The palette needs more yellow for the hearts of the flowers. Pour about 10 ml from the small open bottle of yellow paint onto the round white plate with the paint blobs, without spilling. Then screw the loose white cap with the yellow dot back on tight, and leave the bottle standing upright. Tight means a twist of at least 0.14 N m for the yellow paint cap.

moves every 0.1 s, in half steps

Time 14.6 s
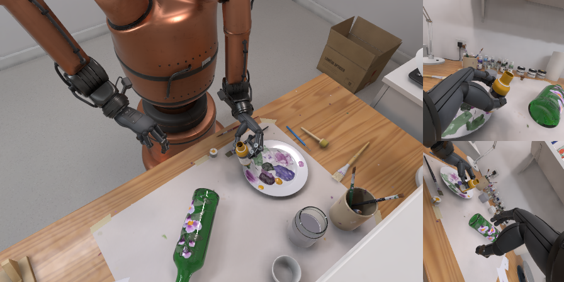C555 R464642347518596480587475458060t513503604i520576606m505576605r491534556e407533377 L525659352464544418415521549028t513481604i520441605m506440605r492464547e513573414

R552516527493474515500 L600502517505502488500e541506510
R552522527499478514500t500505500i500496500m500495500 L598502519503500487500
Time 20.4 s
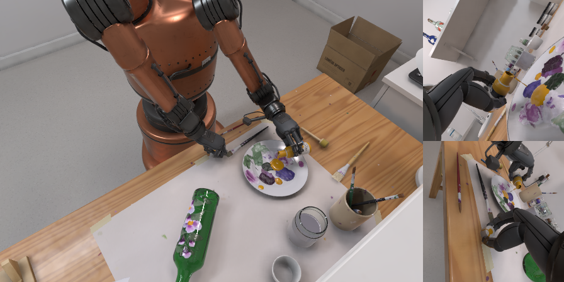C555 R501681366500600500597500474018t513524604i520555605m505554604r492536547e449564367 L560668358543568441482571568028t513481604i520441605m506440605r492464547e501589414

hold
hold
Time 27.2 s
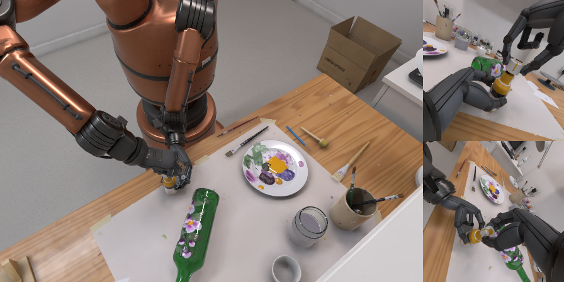C555 R470656335500600500600500505018t513524604i520555605m505554605r492537547e393570369 L471673334456526414411501546028t513481604i520441605m506440605r492464547e488598416

hold
hold
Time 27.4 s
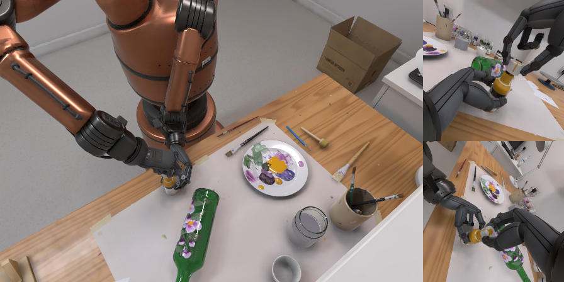C555 R470656335500600500600500505018t513524604i520555605m505554605r492537547e392570369 L471673334456526414411501546028t513481604i520441605m506440605r492464547e488598416

hold
R503502500
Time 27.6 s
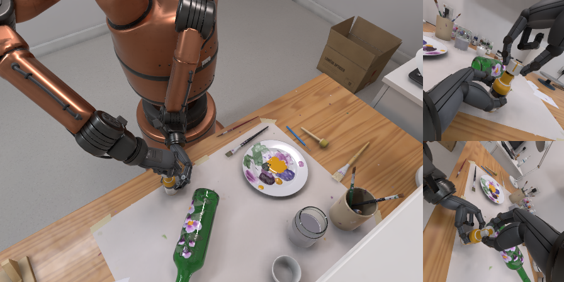C555 R470656335500600500600500505018t513524604i520555605m505554605r492537547e392570369 L471673334456526414411501546028t513481604i520441605m506440605r492464547e488598416

R503508500 Lt499484496i499509498
R501512498
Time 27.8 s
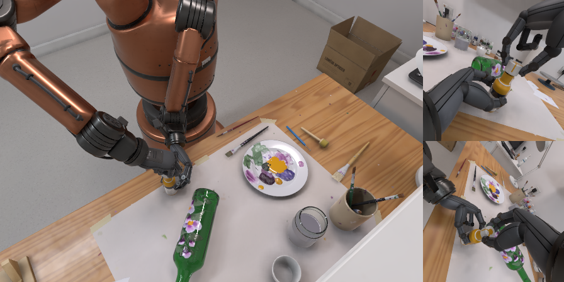C555 R470657335500600500600500505018t513524604i520555605m505554605r492537547e393571369 L471673334456526414411501546028t513481604i520441605m506440605r492464547e488598416

R500514500
R500516500
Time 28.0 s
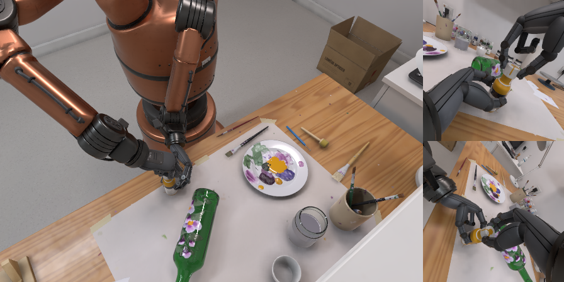C555 R470658334500600500600500505018t513524604i520555605m505554605r492537547e393572369 L471673334456526414411501546028t513481604i520441605m506440605r492464547e488598416

R500514500
R500512500500506500500
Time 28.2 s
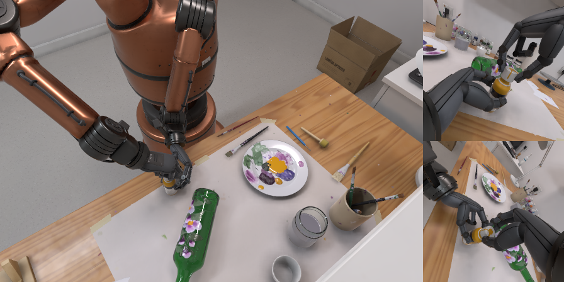C555 R470660334500600500600500505018t513524604i520555605m505554605r492537547e393573369 L471673334456526414411501546028t513481604i520441605m506440605r492464547e488598416

R500508500500532500500
R500504503499560502500
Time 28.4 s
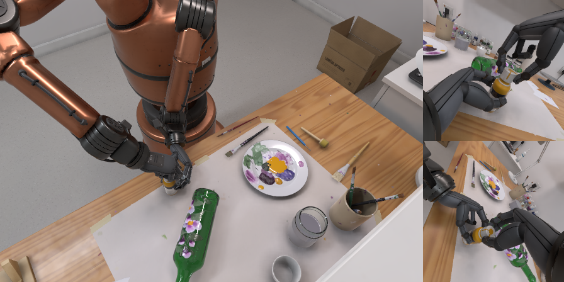C555 R471661334500600500600500500018t513524604i520555605m505554605r492537547e394571369 L471673334456526414411501546028t513481604i520441605m506440605r492464547e488598416

R502504504499572502500
R502504504501572498500 L502502501
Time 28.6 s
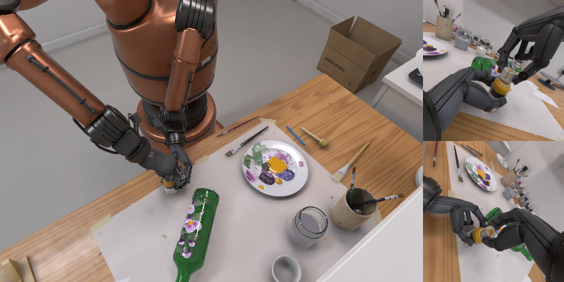C555 R471661335500600500595500469018t511523604i520554605m505554605r492537547e402559367 L471673334456526414411501546028t513481604i520440605m506440605r492464547e488598416

R500502500501570498500e619420499
R498502499500576500500
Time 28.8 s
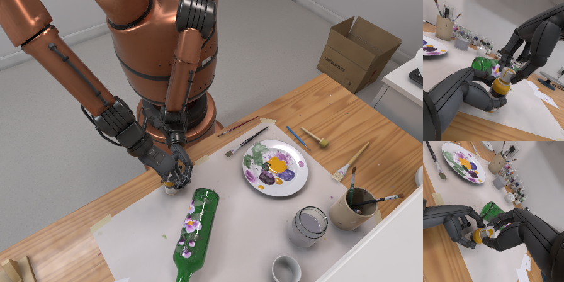C555 R471661335501600501584500445018t511523604i520554605m505554605r492537547e414550367 L471673335456526414411501546028t513481604i520441605m506440605r492464547e488597416

R498502499499588502500
R498502499499596502500e626472520
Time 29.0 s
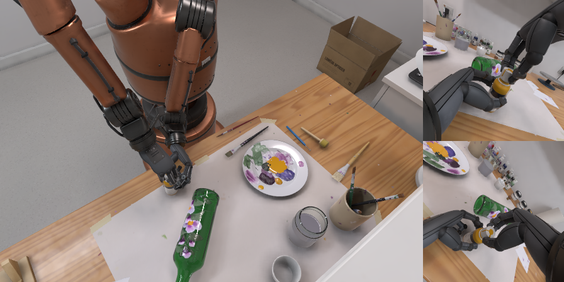C555 R471661335501600501562500421018t511523604i520554605m505554605r492537547e428544369 L471673334456526414411501546028t513481604i520440605m506440605r492464547e488598416

R498502499500600503500t505514496m501497499
R499502502500598503500e612494530
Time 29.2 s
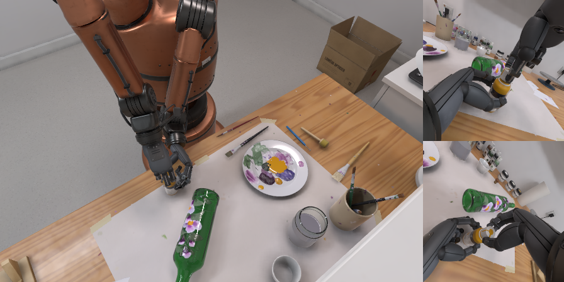C555 R470661335501600501529500404018t511523604i520554605m505554605r492537547e440543371 L471673334456526414411501546028t513481604i520440605m506440605r492464547e488598416

R502502501499592502500
R502502501499588502500
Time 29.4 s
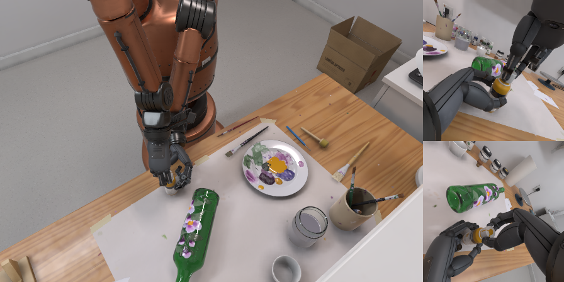C555 R470661335501600500495500400018t512523604i520554605m506554605r492537547e451542375 L471673334456526414411501546028t513481604i520440605m506440605r492464547e488598416

R503500500499586502500e556514517
R503500500499588502500e521524499
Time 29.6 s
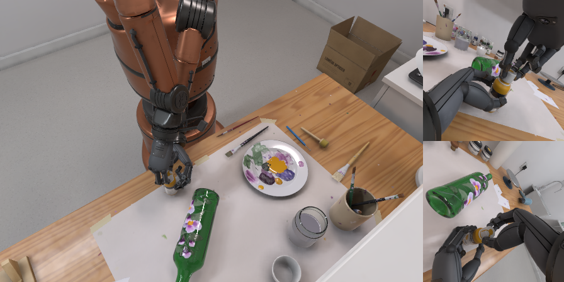C555 R471661335501600499463500407018t512523604i520554605m506554605r492537547e457544377 L471673334456526414411501546028t513481604i520440605m506440605r492464547e488598416

R500502500502592501500 L497502500
R502502501502592501500
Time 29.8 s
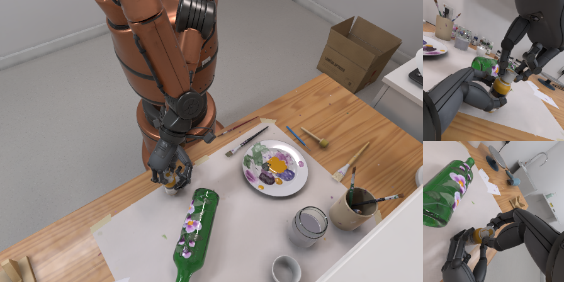C555 R470661334500600499434500425018t512523604i520554605m506554605r492537547e458547376 L471673334456526414411501546028t513481604i520440605m506440605r492464547e488598416

R503502503502562501500
hold
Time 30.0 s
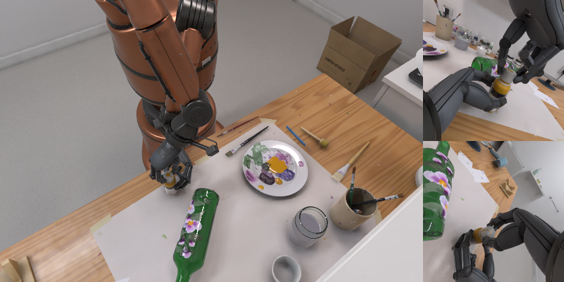C555 R471661335499600500417499444018t512523604i520554605m506554605r492537547e459550375 L471673334456526414411501546028t513481604i520440605m506440605r492464547e488598416

R502500501501504498500
L499502502
